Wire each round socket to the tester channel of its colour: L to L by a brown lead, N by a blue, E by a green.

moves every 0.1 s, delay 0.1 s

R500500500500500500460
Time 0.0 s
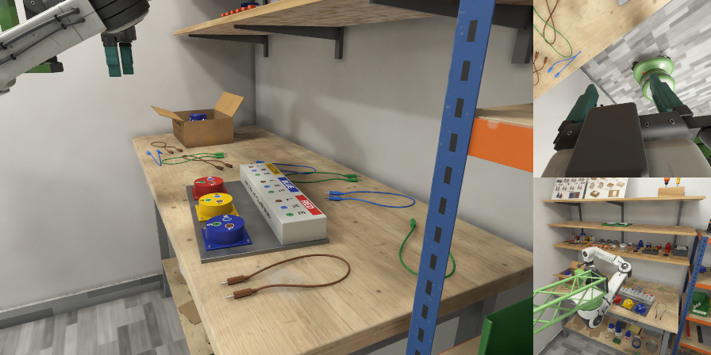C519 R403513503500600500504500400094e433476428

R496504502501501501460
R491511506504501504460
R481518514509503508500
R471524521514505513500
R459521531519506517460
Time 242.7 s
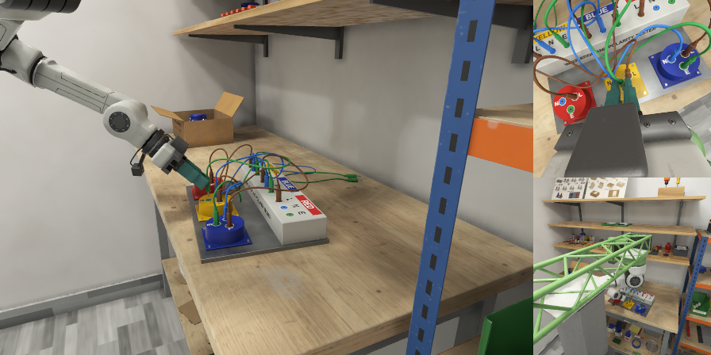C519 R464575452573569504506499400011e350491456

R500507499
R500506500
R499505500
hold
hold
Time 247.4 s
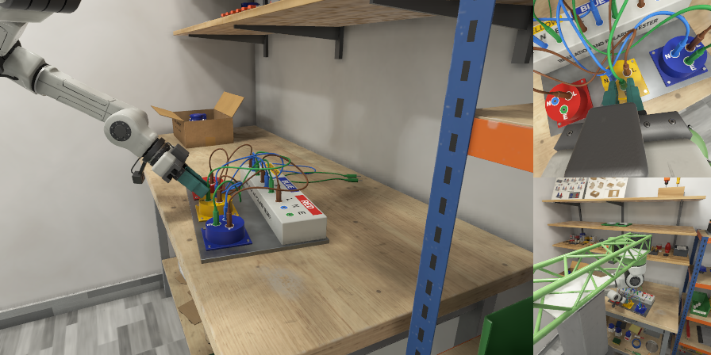C519 R463579452573569504506500400019e351493455

R486465499500500500508
R490453501
R496447504500499500503
R503452514499496502500
R508463527499492505500
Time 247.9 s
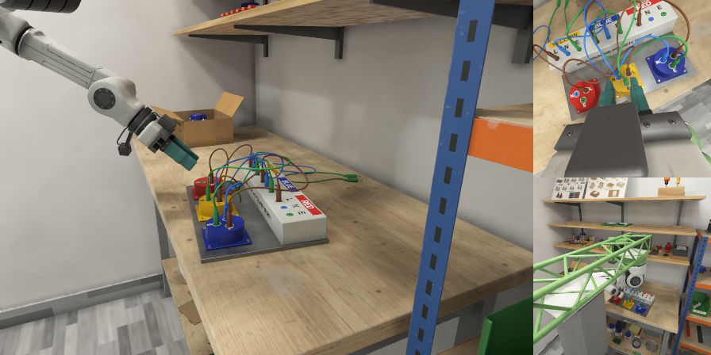C519 R458559453572569505506500400030e346472455

R514478542499488507500
R517490554498484509500
R519497561497482511500
R519499562497481512500
R517500558497482511500
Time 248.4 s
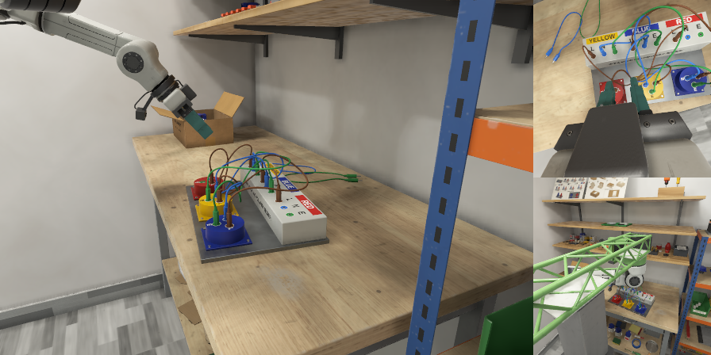C519 R464548476559579517530499404030e355467464

R515501551496484509500
R511500537497488506500
R507500523498492504500
R503500511
R501500504500498501500
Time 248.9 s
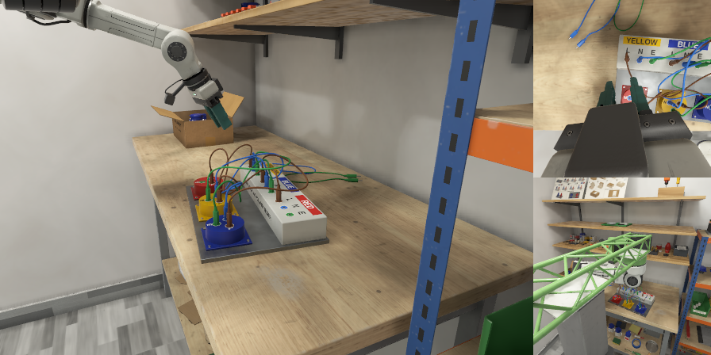C519 R471548499541588524553499415030e371467475

hold
hold
hold
B502507500
B505519500
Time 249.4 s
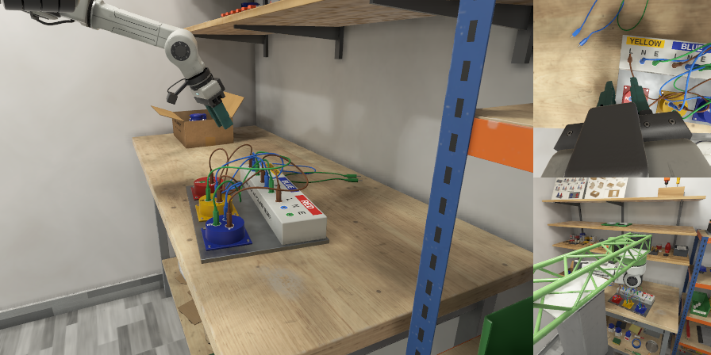C519 R472548500540588525554500416030e372466476

B507531500
B509540500
B510545500
B511545500
B510540500
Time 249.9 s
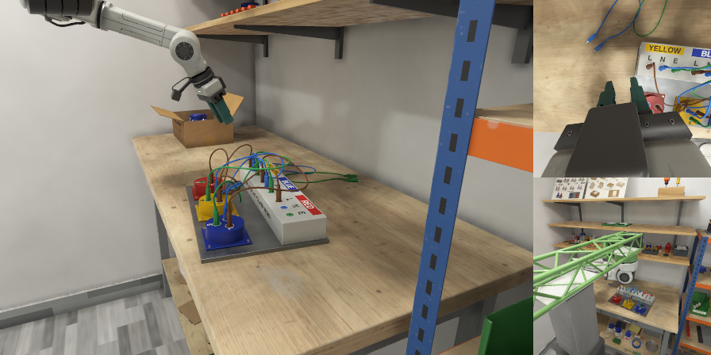C519 R471548518540588525554500416030e371466494

B507531500
B504519500
hold
hold
hold
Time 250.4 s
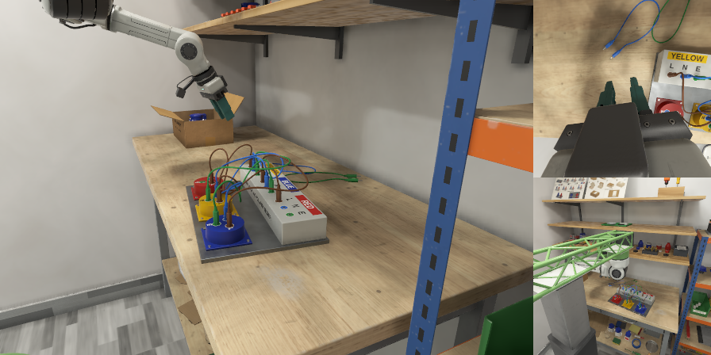C519 R470548533540588525554499416030e370466508

hold
hold
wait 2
R500499500
Re499502499
hold
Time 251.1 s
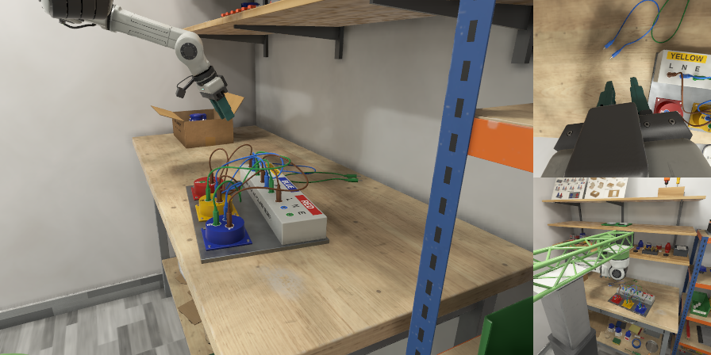C519 R470548533540588525554499416030e370466508

Re498505498
Re498506498
Re498508497
Re497505497
Re498505498
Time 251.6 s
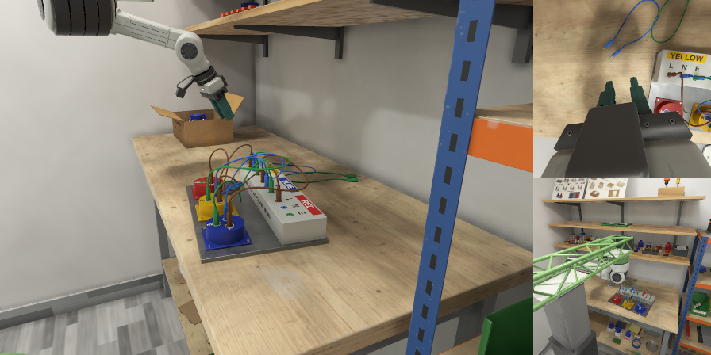C519 R470548532540588525554500416030e369469507

R500500500e499504499
hold
hold
hold
hold
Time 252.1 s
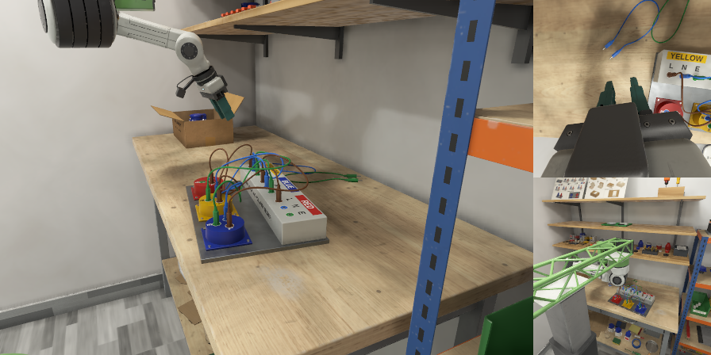C519 R470548533540588525554500416030e369471507

hold
Re496515499
Re492530498
Re491539497
Re493540496
Re495541495
